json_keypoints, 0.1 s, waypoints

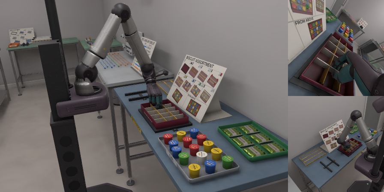R 421 -49 884, -2 -5 -100, -2 -100 5, 6, tips 14 34 124, 23 55 126, 5 56 125, -10 43 56, -22 42 51. Base. Camera -21 -1389 1460, 25 91 -34, 95 -29 -7
{"arm": {"points": [423.8, -43.1, 1004.3, 421.6, -36.3, 883.8, 421.1, -62.4, 885.2], "thumb": [14.0, 34.4, 124.0], "index": [23.1, 55.0, 125.9], "middle": [5.1, 56.1, 124.6], "ring": [-10.2, 42.9, 56.4], "little": [-21.9, 41.6, 51.4]}, "base": [0.0, 0.0, 0.000]}

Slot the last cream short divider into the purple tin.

{"arm": {"points": [424.0, -43.5, 1004.2, 421.9, -30.9, 883.4, 421.2, -68.4, 885.3], "thumb": [15.0, 31.4, 124.0], "index": [23.1, 63.0, 124.9], "middle": [6.1, 62.1, 124.6], "ring": [-10.2, 41.9, 61.4], "little": [-22.0, 40.6, 55.4]}, "base": [-0.3, 0.1, -0.001]}
